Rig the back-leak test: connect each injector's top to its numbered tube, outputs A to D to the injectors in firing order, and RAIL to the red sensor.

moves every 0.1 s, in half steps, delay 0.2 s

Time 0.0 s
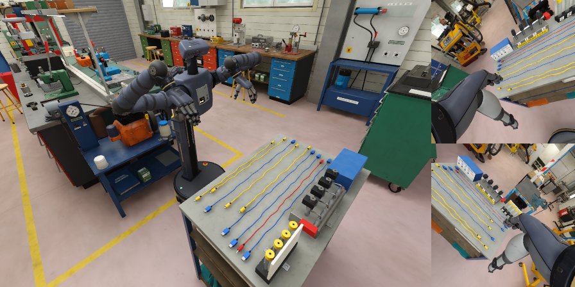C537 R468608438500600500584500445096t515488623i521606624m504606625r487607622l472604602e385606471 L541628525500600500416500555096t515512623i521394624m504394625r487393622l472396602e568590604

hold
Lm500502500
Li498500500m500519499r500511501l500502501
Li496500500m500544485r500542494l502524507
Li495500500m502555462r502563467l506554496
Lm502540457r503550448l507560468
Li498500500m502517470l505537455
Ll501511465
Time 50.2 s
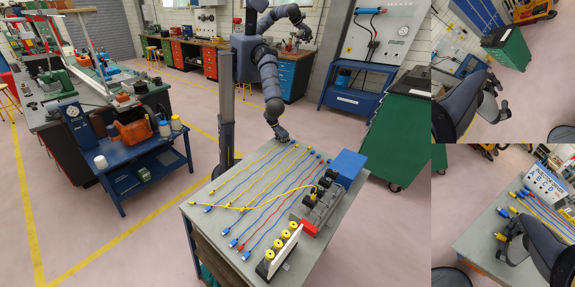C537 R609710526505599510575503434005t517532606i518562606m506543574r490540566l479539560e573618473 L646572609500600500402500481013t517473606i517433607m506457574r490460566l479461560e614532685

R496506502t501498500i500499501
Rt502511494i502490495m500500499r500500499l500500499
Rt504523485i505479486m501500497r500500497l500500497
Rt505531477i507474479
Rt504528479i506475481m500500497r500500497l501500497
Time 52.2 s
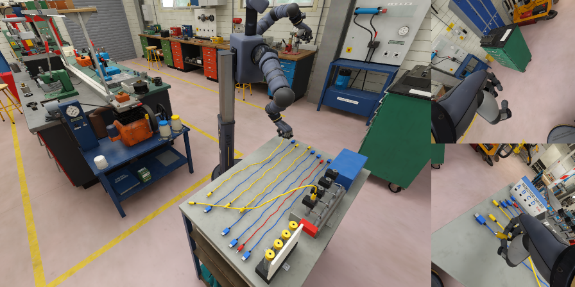C537 R607692508500600491582495443000t517539604i518560606m506545562r490543556l478542551e582593463 L646572609500600500402500481013t517473606i517433607m506457574r490460566l479461560e614532685

R492454400478488504500
R492454400478488504500
R492454400478488504500
R492454400478488504500
R494454398478486504500
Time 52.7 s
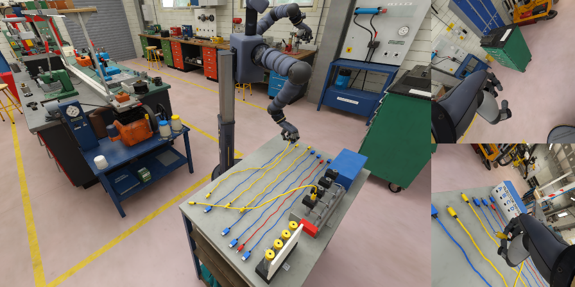C537 R605681482499596473588488454000t517539604i518560606m506545562r490543556l478542551e592571463 L646572609500600500402500481013t517473606i517433607m506457574r490460566l479461560e614532685

R494454398476486506500
R492454400473486506500
R491456401468486506500
R492458400462486507500
R492460400458484508500
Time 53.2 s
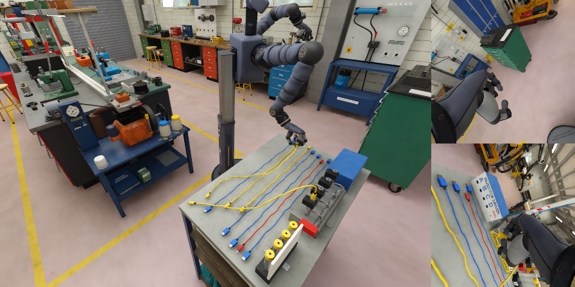C537 R603667451499587450594484470000t517539604i518560606m506545562r490543556l478542551e601553469 L646572609500600500402500481013t517473606i517433607m506457574r490460566l479461560e614532685

R494458401454482510500
R494460401452480509500t505525482i507471476
R492462400452480509500
R491462401451482510500e495528490
R491464401452482509500e488536487
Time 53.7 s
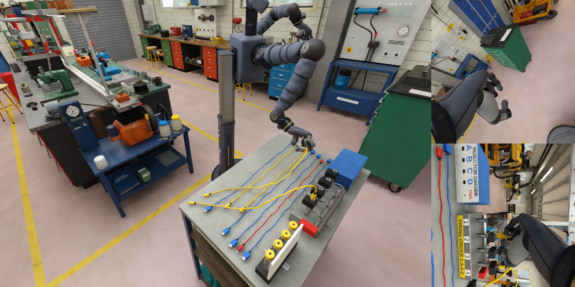C537 R602656426504564423598483491000t517539604i518560606m506545562r490543556l478542551e602554469 L646572609500600500402500481013t517473606i517433607m506457574r490460566l479461560e614532685

R497474404457482507500e478542483
R500486409461484508500e471546482
R506502417466488508500e468552482
R511516427472490505500
R513526440478492504500
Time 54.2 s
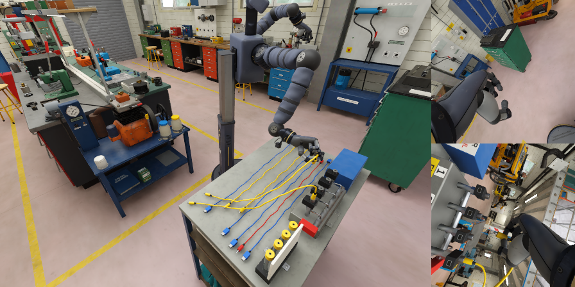C537 R601646396516525404599494515000t517539604i519560606m506545562r490543556l478542551e595567464 L646572609500600500402500481013t517473606i517433607m506457574r490460566l479461560e614532685

R513532452485492502500
R509532468490494502500
R505528483
R504520493499500501500
R503512500
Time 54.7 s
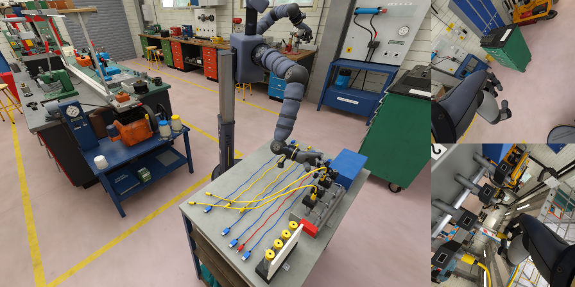C537 R604653382522510403598500522000t517539604i519560606m506545562r490543556l478542551e585580462 L646572608500600500402500481013t517473606i517433607m506457574r490460566l479461560e614532685

hold
Rt505525483i507471475
hold
hold
R497506500501500496500
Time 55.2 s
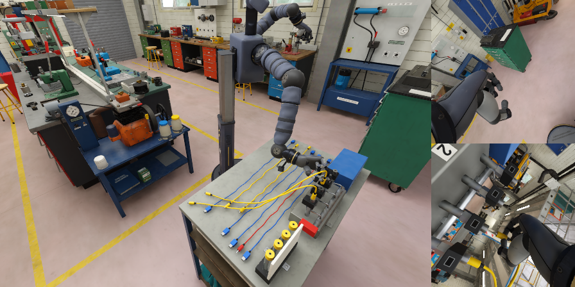C537 R605655382522510403598500522000t517539604i519560606m506545562r490543556l478542551e584581462 L646572609500600500402500481013t517473606i517433607m506457574r490460566l479461560e614532685

R496512499504500490500
R494514498504500490500
R497514497501500493500
R499516499
R500514500501500499500
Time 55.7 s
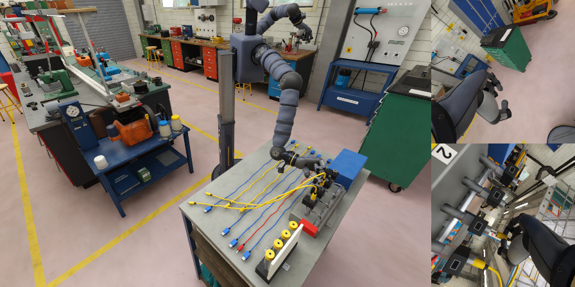C537 R604658381522510403597494522000t517539604i519560606m506545562r490543556l478542551e581585462 L646572609500600500402500481013t517473606i517433607m506457574r490460566l479461560e614532685

R499512501
R496514502
R496514499
R494514498501500501500
Rt508525484
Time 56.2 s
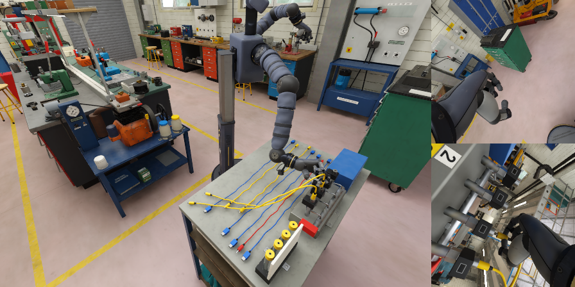C537 R604659381523510403597493522000t515539604i519560606m506545562r490543556l478542551e580588462 L646572609500600499402500481013t517473606i517433607m506457574r490460566l479461560e614532685

hold
Rm499495505
Rt507525484m499496507
R496514499m499497508
Rm500497508
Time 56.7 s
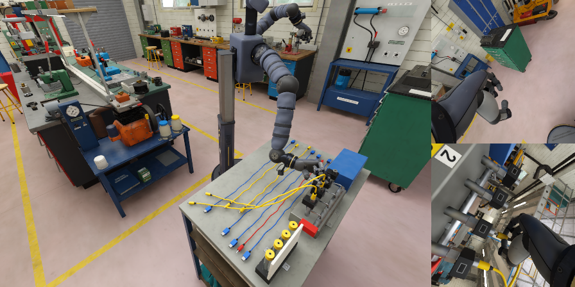C537 R604659381523510403597493522000t516539604i518560606m506542565r490543556l478542551e580588462 L646572609500600499402500481013t517473606i517433607m506457574r490460566l479461560e614532685

Rm500496507
Rm500496507
Rm500497507
hold
hold
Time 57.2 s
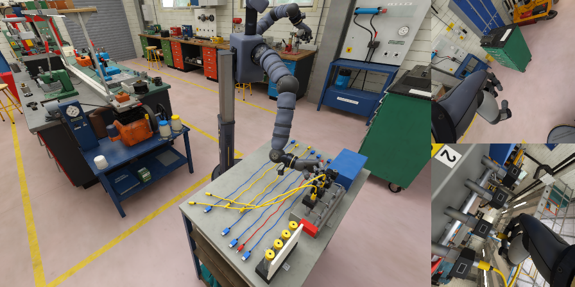C537 R604659381523510403597493522000t515539604i518560606m506536577r490543556l478542551e580588462 L646572609500600500402500481013t517473606i517433607m506457574r490460566l479461560e614532685

Rm500498508
hold
Rm500499509
Rm500502510
Rm500504510
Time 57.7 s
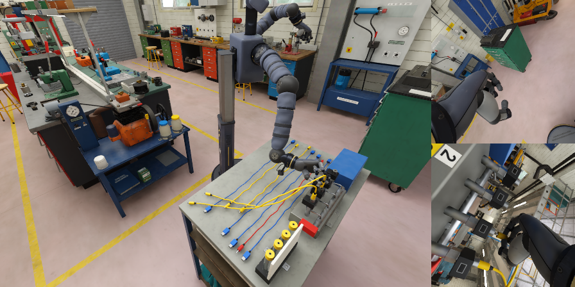C537 R604659381523510403597493522000t516539605i518560607m506532584r490543556l478542551e580588462 L646572609500600500402500481013t517473606i517433607m506457574r490460566l479461560e614532685

R494520500m500506507
R492524501
R490532502
R487540502
R486544501
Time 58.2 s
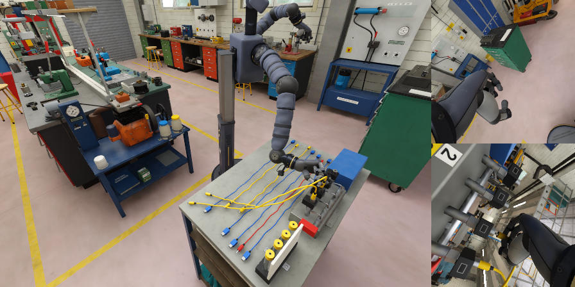C537 R604660381523509403597492523000t515540605i518561607m506532586r490543556l478542551e579589462 L646572610500600499402500481013t517473606i517433607m506457574r490460566l479461560e614531685

R486546498m499501498
R489538498m499500496
Rm499500495
hold
Rm500499500
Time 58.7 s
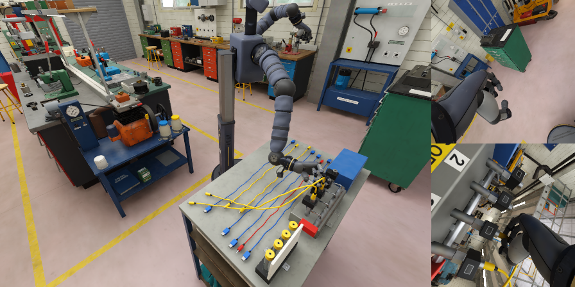C537 R604662381523509403597492523000t515541605i518562608m505534584r490543556l478542551e577592462 L646572610500600499402500481013t517473606i517433607m506457574r490460566l479461560e614532685

Rm500500503
R489530501
hold
R493516499501500501500m501501502
R497500500m501501504
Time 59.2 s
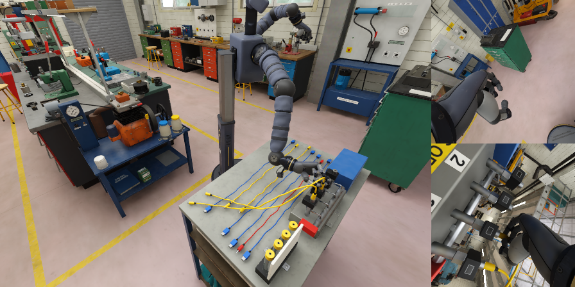C537 R604662381523509403597492523000t515541605i518562607m505533583r490543556l478542551e577592462 L646572610500600499402500481013t517473606i517433607m506457574r490460566l479461560e614532685

R499498501500500500500m501501503
Rm500500501
hold
R497500500m499501502
Rt505519487i506473481
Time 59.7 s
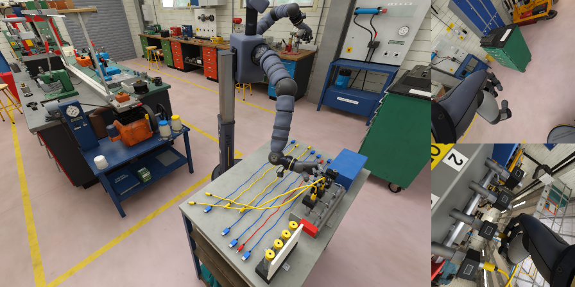C537 R604662381523509403597491523000t516541605i518562607m506533584r490543556l478542551e578590462 L646572608500600500402500482013t517473606i517433607m506457574r490460566l479461560e614532685

Rt502508496i502488495m500500501
Rt500499500i500500501m501500500
Rt500499500i500502500
Rt500498499i499503499
Rt500497500i499503499
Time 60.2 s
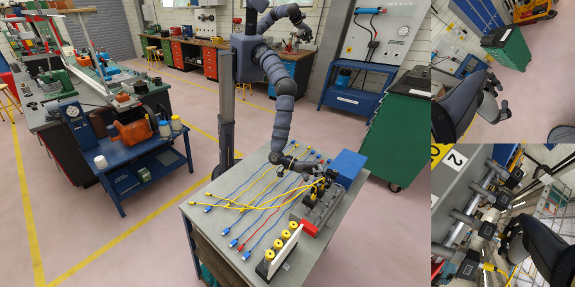C537 R604662381523509403597492523000t516538606i518564608m506533584r490543556l478542551e578591462 L646572609500600500402500481013t517473606i517433607m506457574r490460566l479461560e614532685

Rt500490501i499505500m500503498r500499502l500499501
Rt501491501i500505500m500506491r500498506l501498505
Rt501493501i500502500m500507495r500498504l500498504
Ri500498500m500506496r500498507l501499506
Rm500505498
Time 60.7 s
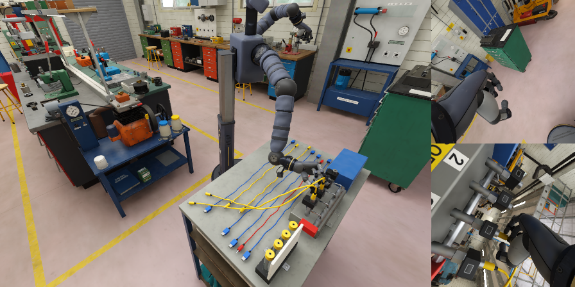C537 R603662381523509403597492523011t517529606i517570608m506538577r490541560l478540554e578591462 L646572609500600500402500481013t517473606i517433607m506457574r490460566l479461560e614532685

Rr500499504l501500504
Rr500500502
R499498507
R498494514503502500500m500500499
R494490524
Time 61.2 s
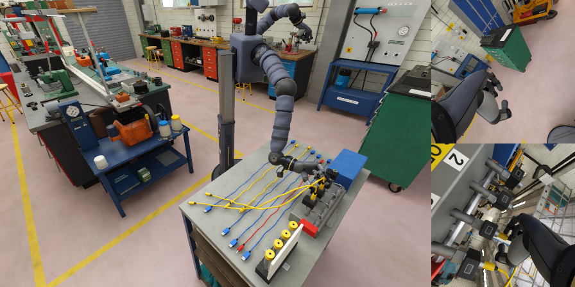C537 R603662381523509403597491523013t517527606i517567608m506543575r490540566l479539559e578590462 L646572608500600500402500481013t517473606i517433607m506457574r490460566l479461560e614532685

R492486536506502500500
R495490551513506498500
R500492564517508496500
R506502578524512494500
R514510590529516494500
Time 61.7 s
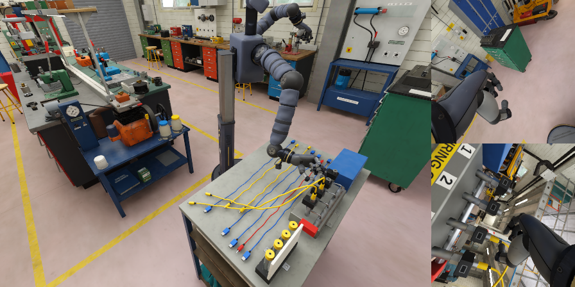C537 R602660393519518404598488517013t517527606i517567608m506543574r490540566l479539559e585580462 L646572608500600500402500481013t517473606i517433607m506457574r490460566l479461560e614532685

R522518599534518492500
R525524602538518491500
R525526605540518490500
R525526605539518492500
R526526603539520492500
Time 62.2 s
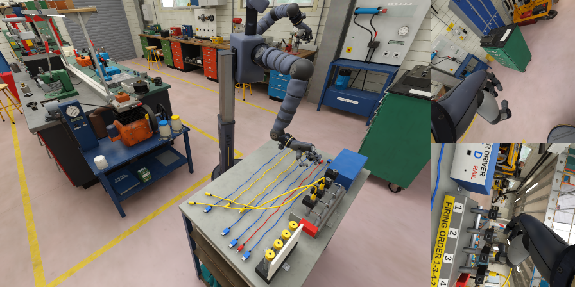C537 R607666420507547412598478496013t517527606i517567608m506543574r490540566l479539559e593569463 L646572609500600500402500481013t517473606i517433607m506457574r490460566l479461560e614532685

R526528603539520492500
R526528603540518490500
R523528603540518490500
R522526602541520493500
R525528602541520493500
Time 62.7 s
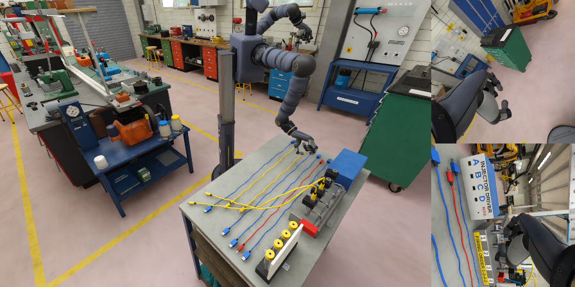C537 R613674446498573432593476473013t517527606i517567608m506543574r490540566l479539559e594567464 L646572609500600500402500481013t517473606i517433607m506457574r490460566l479461560e614532685

R525528602540518490500
R523530601540518490500
R523530601539520492500
R522530602539520492500
R523530601539518492500
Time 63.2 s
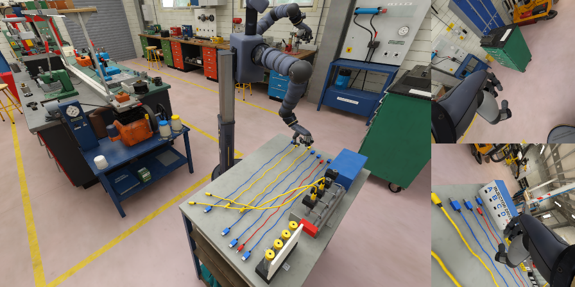C537 R620683478495594467583486446013t517527606i517567608m506543574r490540566l479539559e590575462 L646572609500600500402500481013t517473606i517433607m506457574r490460566l479461560e614532685

R523530598539518492500
R520536587536518492500
R514542569534516492500
R510544549527512494500
R506540529518508495500
